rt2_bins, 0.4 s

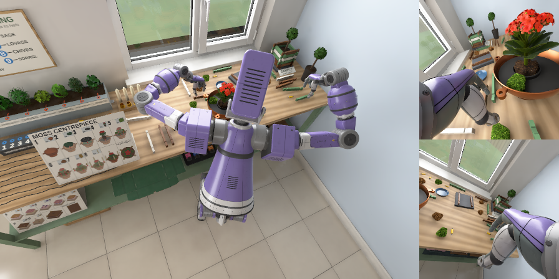R 422 -370 1132, 0 0 -100, 99 15 0, 43, tips 15 7 125, 15 86 125, 7 43 75, -10 40 66. L 501 225 928, -16 -18 -97, -75 66 0, 32, tips 15 -14 124, 15 -80 125, 6 -43 74, -10 -40 66. Base. Camera -502 152 1947, 54 -2 -84, 10 -99 9

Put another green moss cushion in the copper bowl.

0 128 128 128 128 128 128 140 128 128 128 128 128 128 128 128 128 128 128 128 140 150 110 128 129 74 169 128 128 128 128 128 128 128 128 128 128 128 128 128 128 128
